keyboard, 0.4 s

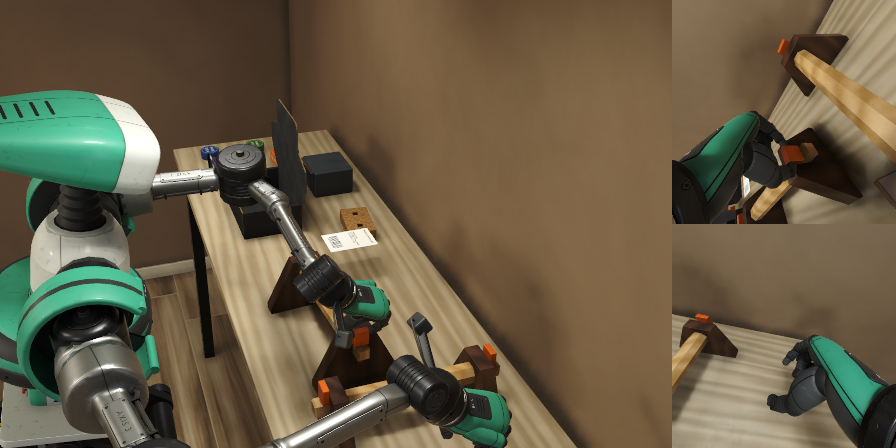R 199 834 819, -3 93 37, 100 0 7, 34, tips 16 13 125, 15 80 125, 6 44 75, -10 40 66, -21 39 60. L 49 889 1121, -14 90 41, -95 -2 -30, 14, tips 16 -26 124, 15 -66 125, 7 -45 63, -11 -43 56, -22 -42 51. Base. Camera 1022, 0 51 86, 100 0 0

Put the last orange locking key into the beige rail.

L> f1 thumb 0 14 4 index -2 -15 4
